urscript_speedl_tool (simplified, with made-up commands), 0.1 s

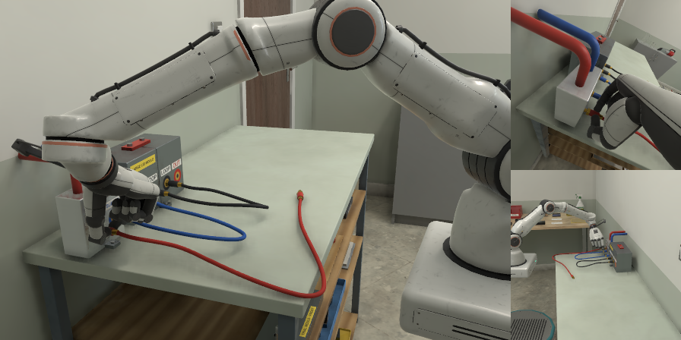R -289 401 797, -20 97 13, 34 -6 94, 0, tips 24 52 154, 26 80 156, 9 64 89, -15 61 80, -31 60 72. Base. Camera 442, -1 32 95, 100 2 0

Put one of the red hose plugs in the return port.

speedl(in_tool([0.038, -0.002, 0.003, -0.05, 0.00, 0.18]), a=5)
rq_move(255)
set_thumb([0.000, 0.000, 0.000])
set_index([0.000, 0.000, 0.000])
set_middle([0.000, 0.000, 0.000])
set_ring([0.000, 0.000, 0.000])
set_little([0.000, 0.000, 0.000])
set_base([0.000, 0.000, 0.00])
